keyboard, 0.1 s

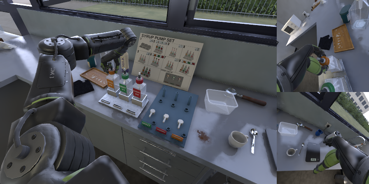R 491 206 208, 0 100 0, 74 0 67, 96, tips 15 -12 123, 21 106 124, 4 106 125, -13 107 122, -28 104 102. L -147 405 644, 0 100 0, 97 0 -24, 28, tips 16 -25 124, 25 -69 125, 5 -68 125, -10 -40 59, -21 -39 54. Base. Head 48 41. Camera 578, 0 66 75, 100 0 0

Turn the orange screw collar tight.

L> a1 e12 x15 thumb 0 1 1 index 0 -1 0
